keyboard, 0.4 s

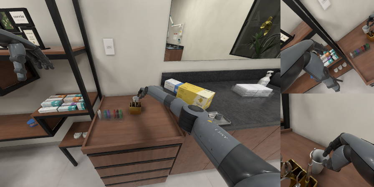R -8 476 716, -47 87 15, -25 -29 92, 1, tips 16 33 123, 24 56 124, 6 45 65, -13 42 57. L -382 110 338, 0 100 0, 11 0 -99, 96, tips 17 13 122, 29 -106 123, 6 -107 125, -18 -107 121. Camera 1361, 0 53 85, 100 0 0

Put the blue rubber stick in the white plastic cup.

R> r22 z5 thumb 0 -2 1 index 0 4 0 middle 0 -1 6 ring 0 -1 6
